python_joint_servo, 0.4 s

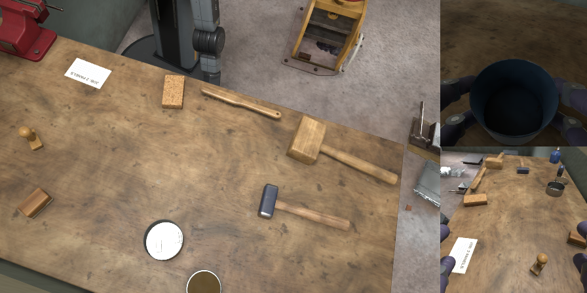R joints 64 18 -22 82 99 -102 42, 686 -2 1138, -16 84 -52, 97 23 7, 151, tips 22 -87 176, 22 87 176, -22 87 176, -22 -87 176. L joints 0 12 8 25 -133 -27 -103, 469 518 284, 61 55 -57, 66 -75 0, 86, tips 22 54 176, 22 -52 176, -22 -49 176, -22 51 176. Torso joints 536. Camera 854 693 1739, -37 -13 -92, -47 88 7
right.servo_j([1.124, 0.308, -0.382, 1.427, 1.729, -1.787, 0.737])
right.gripper.move(0.151)
right.move_thumb(0.022, -0.087, 0.176)
right.move_index(0.022, 0.087, 0.176)
right.move_middle(-0.022, 0.087, 0.176)
right.move_ring(-0.022, -0.087, 0.176)
left.servo_j([0.007, 0.216, 0.131, 0.441, -2.320, -0.463, -1.800])
left.gripper.move(0.086)
left.move_thumb(0.022, 0.054, 0.176)
left.move_index(0.022, -0.052, 0.176)
left.move_middle(-0.022, -0.049, 0.176)
left.move_ring(-0.022, 0.051, 0.176)
torso.move(0.536)

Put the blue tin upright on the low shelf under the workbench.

left.servo_j([0.008, 0.217, 0.126, 0.434, -2.325, -0.469, -1.787])
left.gripper.move(0.096)
left.move_thumb(0.022, 0.059, 0.176)
left.move_index(0.022, -0.058, 0.176)
left.move_middle(-0.022, -0.055, 0.176)
left.move_ring(-0.022, 0.057, 0.176)
